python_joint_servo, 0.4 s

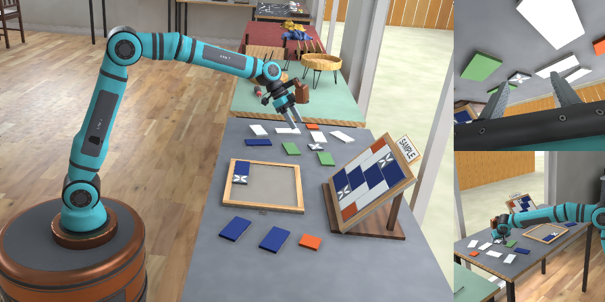R joints -18 14 92 -32 48 56, 882 170 72, 57 -23 -79, 37 93 -1, 67. Camera 684 -1448 710, -4 90 -44, 100 7 6
arm.servo_j([-0.310, 0.240, 1.604, -0.563, 0.840, 0.974])
arm.gripper.move(0.067)

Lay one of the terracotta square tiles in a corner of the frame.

arm.servo_j([-0.351, 0.347, 1.480, -0.369, 0.706, 0.587])
